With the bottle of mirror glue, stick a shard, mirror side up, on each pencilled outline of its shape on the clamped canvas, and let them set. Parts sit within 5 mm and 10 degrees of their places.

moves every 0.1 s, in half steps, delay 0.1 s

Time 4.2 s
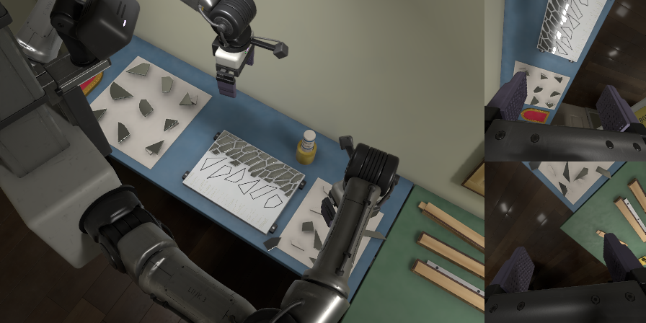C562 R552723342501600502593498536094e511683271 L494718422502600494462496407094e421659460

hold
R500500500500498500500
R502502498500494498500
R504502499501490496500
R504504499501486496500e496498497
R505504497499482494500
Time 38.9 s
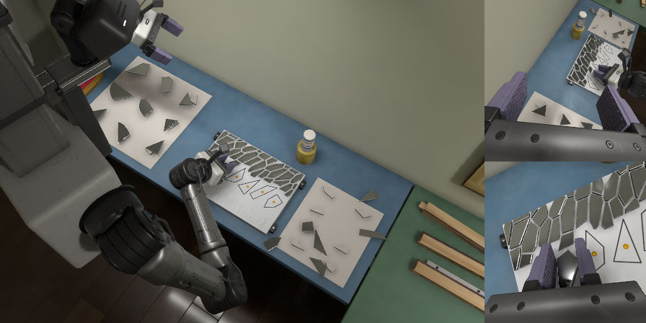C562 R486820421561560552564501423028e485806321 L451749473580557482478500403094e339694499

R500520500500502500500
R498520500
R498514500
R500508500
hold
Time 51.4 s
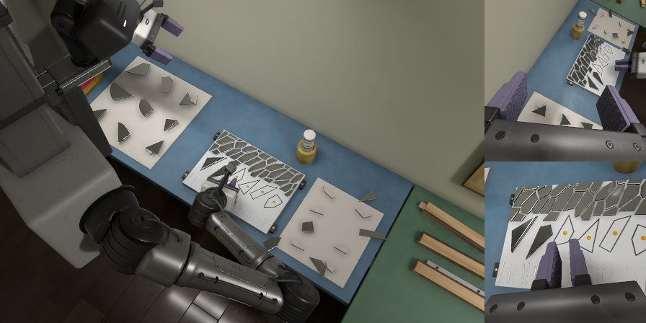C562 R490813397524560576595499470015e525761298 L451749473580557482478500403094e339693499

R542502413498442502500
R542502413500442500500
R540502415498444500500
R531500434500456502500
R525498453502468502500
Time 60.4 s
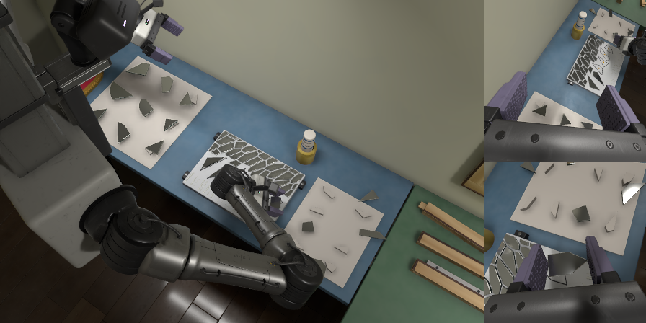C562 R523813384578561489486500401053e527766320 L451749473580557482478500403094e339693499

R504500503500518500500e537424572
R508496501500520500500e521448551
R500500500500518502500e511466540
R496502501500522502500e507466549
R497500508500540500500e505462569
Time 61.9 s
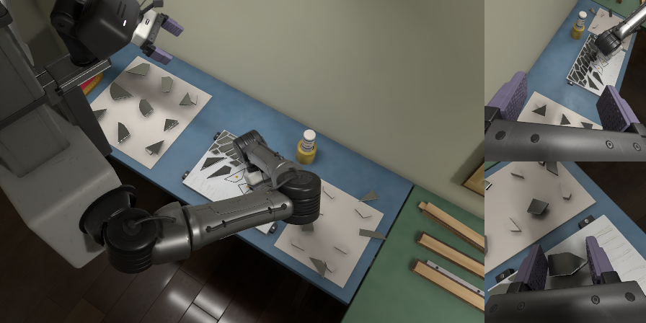C562 R521820389542561432414501448053e529745359 L451749473580557482478500403094e339693499

R498510500
R498520500500502502500
R498522500
R500518500500500500500
hold
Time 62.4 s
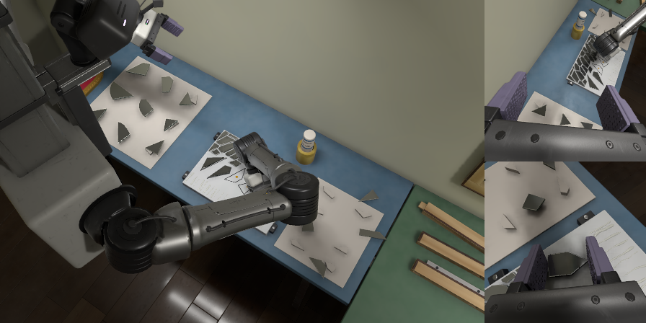C562 R520824389541561432414500449053e528748360 L451749473580557482478500403094e339693499

hold
R500502502500500500510
R500502502500500500506
hold
R502502502
hold
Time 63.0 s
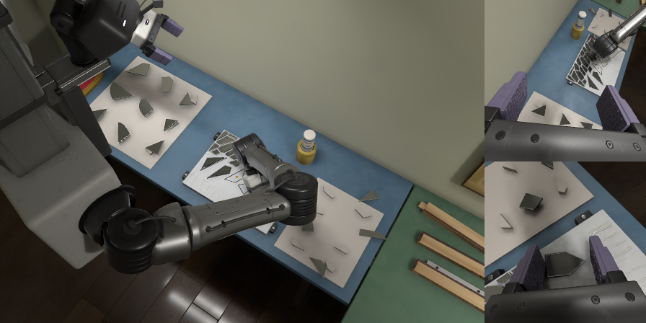C562 R520824388541560431414500449058e528748360 L451749473580557482478500403094e339693499

hold
hold
hold
R504478503502498500500
R510454501502496500472e515456494
R536444491500490500500e520442489
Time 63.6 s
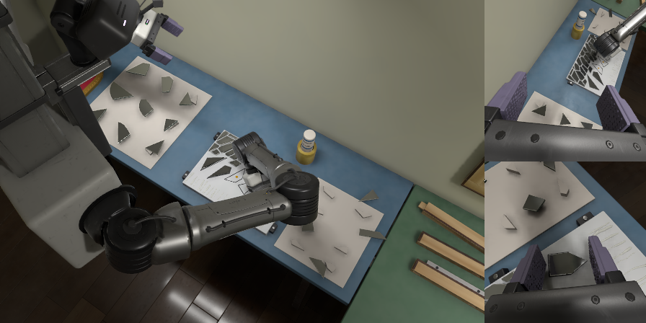C562 R521820389542561433415500448059e529744360 L451749473580557482478500403094e339693499

R563450480498480498500e524440469
R584470473498472498500
R599490471498468498500
R603498470498468498500
R603498470499466496500
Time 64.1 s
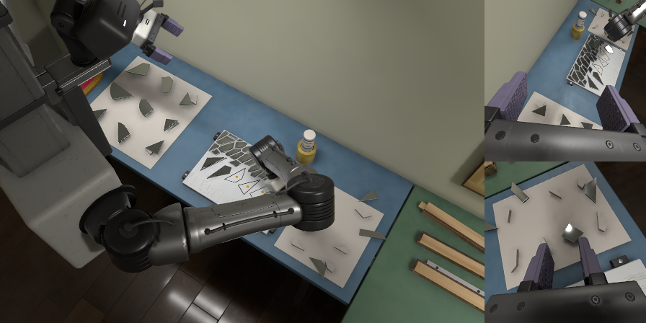C562 R544813382558559444430501428030e535732348 L451749473580557482478500403094e339693499

R603500472499466496500e514490439
R601502471498466498500e511514419
R601500469498466498500e508522410
R603498470499466496500e502524409
R601500471499466496500e500514427
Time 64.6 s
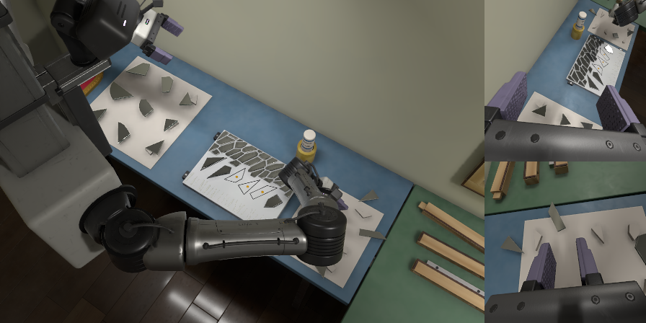C562 R572813374574557465456501410030e538734328 L451749473580557482478500403094e339693499

R601502471499466496500e497508435
R594512474499468496500e496510453
R578522476498472498500e496510469
R546532488500482500500
R517538496
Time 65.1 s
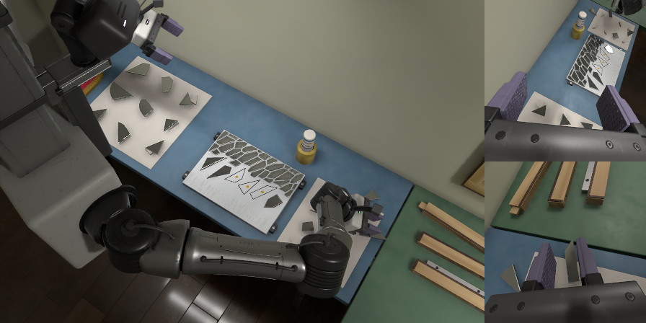C562 R594817368582555484481499402030e537737317 L451749473580557482478500403094e339693499

R502526502
hold
hold
R500500500
R498504500
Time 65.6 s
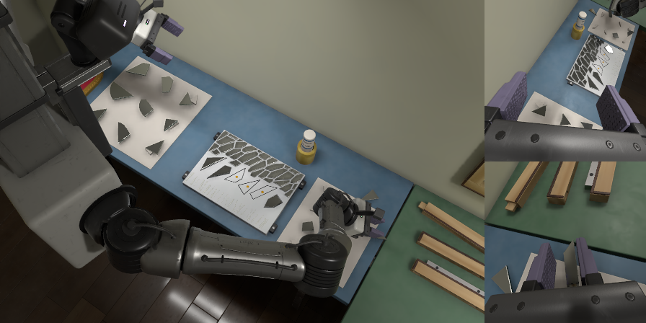C562 R594820368582555484481500402030e537739319 L451749473580557482478500403094e339693499

R496514499500498500500
R496526499
R496530499
R496526499
R500520500
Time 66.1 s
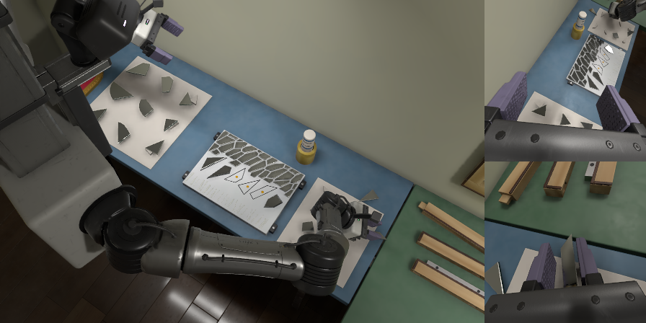C562 R593826368582555485482500402030e536742320 L451749473580557482478500403094e339693499

R500518500
R500510502
R500504500
R500502500500500500484
hold
hold
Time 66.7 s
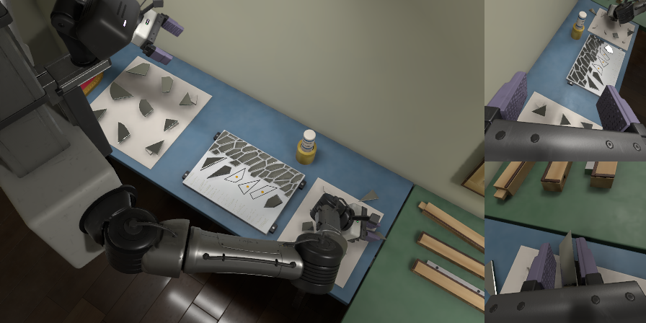C562 R593828368583554485482500402030e536744321 L451749473580557482478500403094e339693499

hold
hold
hold
hold
hold
R500478500
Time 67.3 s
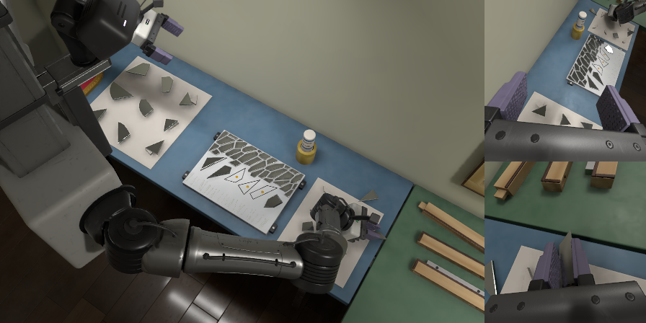C562 R593828368583554485482500402019e536744321 L451749473580557482478500403094e339693499

R496452499500498500500
R485430506500496500500
R464428515500492500500e506452471
R435452530500484500500e503468478
R414482539500480500500e497502479
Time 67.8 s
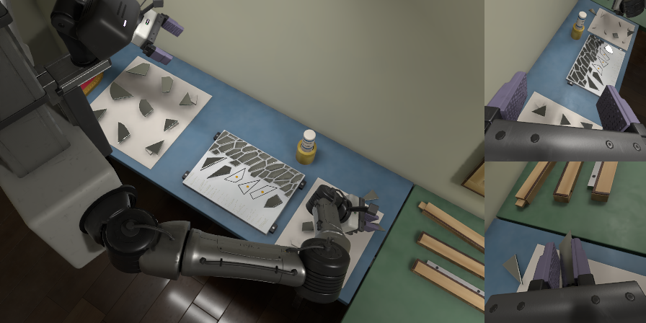C562 R585813371583555491489500401019e537734314 L451749473580557482478500403094e339693499

R401498543500478500500
R399502543500476500500
R401500545500476498500
R403502543500476500500
R401502545500476500500
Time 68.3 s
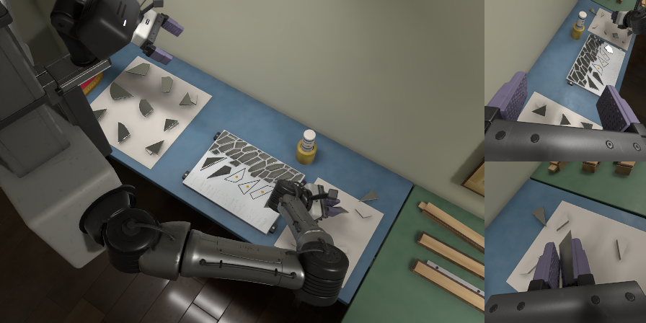C562 R558812383583554509511500401019e536738315 L451749473580557482478500403094e340693499

R401500545500476500500e501512538
R401502543500476500500e500514544
R401502543500478500500e498522546
R401502543500478500500e495526550
R403502543500476500500e492524557
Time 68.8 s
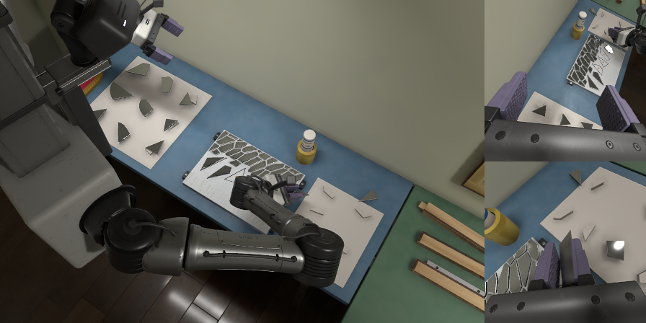C562 R531813395579554527533500405019e536744327 L451749473580557482478500403094e340693499

R408510540500478500500e490528559
R421522534500482500500e486532555
R453534522500488500500
R483538510
R498524500
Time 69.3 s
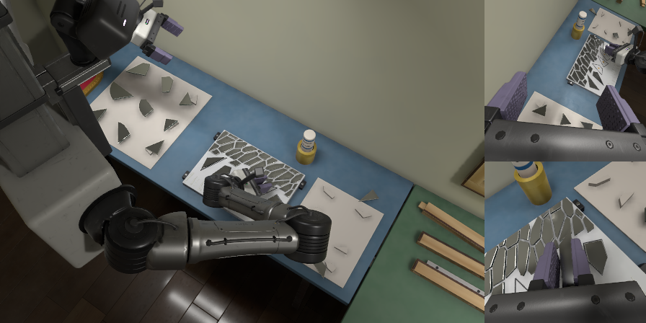C562 R514819402575554538545500411019e532752339 L451749473580557482478500403094e340693499

R500508500
hold
R500500500
hold
R498508500
R496518499
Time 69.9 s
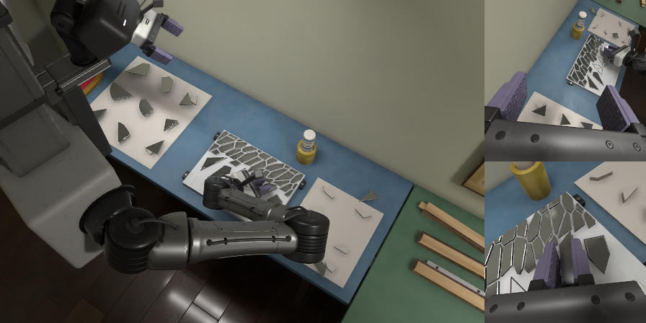C562 R514821402575554538545500411019e532753339 L451749473580557482478500403094e339693499

R496520499
R500516500
R502508500
hold
hold
